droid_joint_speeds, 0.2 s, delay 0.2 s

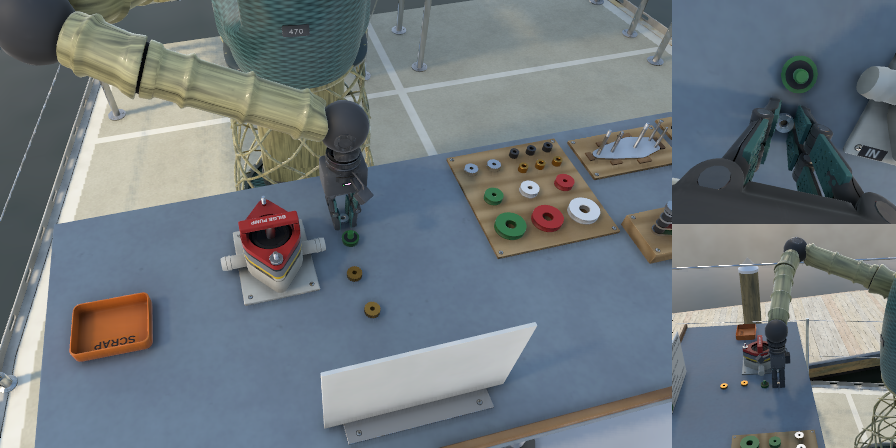R joints 108 21 65 114 99 66 -100, 603 63 18, 0 0 -100, 13 -99 0, 19. Torso joints 597. Base. Camera 1305 -17 879, -62 6 -78, 10 100 0

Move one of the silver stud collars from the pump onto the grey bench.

[0.00, 0.00, 0.00, 0.00, 0.00, 0.00, 0.00, 0.71, 0.000, 0.000, 0.000, 0.00]
